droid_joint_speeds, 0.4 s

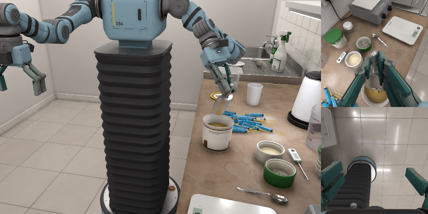R joints 70 0 46 0 -115 0, 553 -212 242, 0 0 -100, 0 -100 0, 120. L joints 8 53 134 23 -104 -128, 396 428 249, 55 42 -72, 53 -84 -9, 14. Torso joints 463. Camera 1223 373 536, -89 -18 -41, -20 98 0

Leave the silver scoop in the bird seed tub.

[0.00, 0.00, 0.00, 0.00, 0.00, 0.00, 0.00, -0.12, -0.07, -0.01, -0.14, 0.08, 0.01, 1.00, 0.000]
